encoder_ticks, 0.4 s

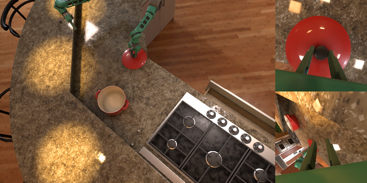R joints 16 21 51 32 90 -126 54, 620 -235 1111, 18 68 -71, -18 -69 -70, 27. L joints 13 -48 85 61 32 -93 15, 459 321 961, 34 0 -94, 0 -100 0, 41. Torso joints 409. Base. Camera 1010 1103 2470, -19 -32 -93, -64 75 -13
2228,2292,2624,2415,3073,619,2657,27,2193,1504,3013,2738,2415,986,2216,41,409,0,0,2048

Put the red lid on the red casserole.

2228,2292,2624,2415,3073,619,2657,27,2193,1504,3013,2738,2415,986,2216,1,409,0,0,2048
